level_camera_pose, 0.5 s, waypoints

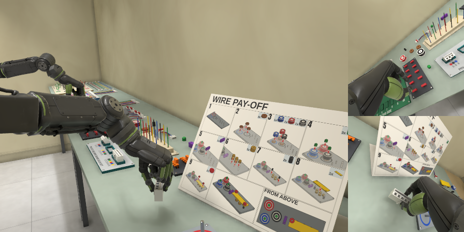R -56 345 667, 1 100 0, 100 -1 -2, 5, tips 15 34 124, 15 63 125, 6 44 64, -10 41 57, -22 41 52. L -456 254 1337, 2 100 1, -90 2 -44, 6, tips 15 -32 124, 16 -61 125, 6 -44 74, -10 -40 66, -22 -39 60. Base. Camera 424, -1 24 97, 100 5 0
R486586417501600500600499498005t500500500i500500500m500500500r500500500l500500500 L386563584502600501410502456006t500500500i500500500m500500500r500500500l500500500 B500500500

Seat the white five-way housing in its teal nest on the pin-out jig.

R482575425501600500600499502000t501513496i502487496m500501499r499501499l500501499 L386564584502600501410502456006l501500499
